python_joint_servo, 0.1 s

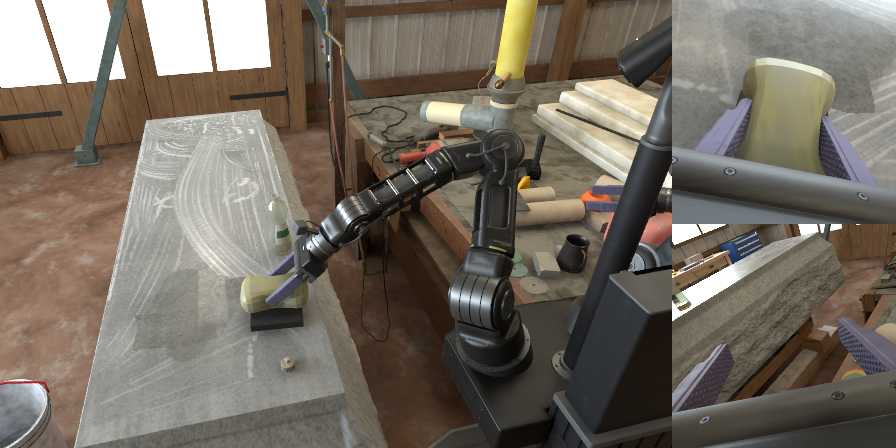R joints -4 -30 -56 138 43 65 61, 352 -284 361, 68 70 -24, 70 -71 -10, 110. L joints -48 60 -124 136 69 25 151, 261 605 301, 7 72 -70, 99 -11 -2, 65. Torso joints 533. Camera -607 652 1052, 81 -18 -56, -23 -97 -1
right.servo_j([-0.077, -0.525, -0.981, 2.414, 0.744, 1.133, 1.065])
right.gripper.move(0.110)
left.servo_j([-0.845, 1.044, -2.162, 2.366, 1.202, 0.436, 2.639])
left.gripper.move(0.065)
torso.move(0.533)

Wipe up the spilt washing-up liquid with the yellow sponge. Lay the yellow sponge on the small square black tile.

left.servo_j([-0.845, 1.039, -2.152, 2.370, 1.211, 0.423, 2.633])
